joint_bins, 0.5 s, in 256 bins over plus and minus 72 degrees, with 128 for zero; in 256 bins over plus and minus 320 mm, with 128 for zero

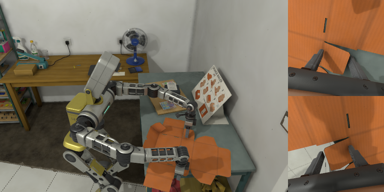R joints 91 17 -99 41 -74 81 -157, 612 -158 20, 0 18 -98, 1 98 18, 66. L joints 88 17 -92 39 -80 84 -160, 615 171 20, 0 -17 -98, 1 98 -17, 66. Torso joints 274. Base. Camera 633 -968 1131, -22 78 -59, 96 28 0

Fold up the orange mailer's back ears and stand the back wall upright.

135 124 129 128 140 129 131 136 133 125 135 128 135 132 133 140 127 128 128 128
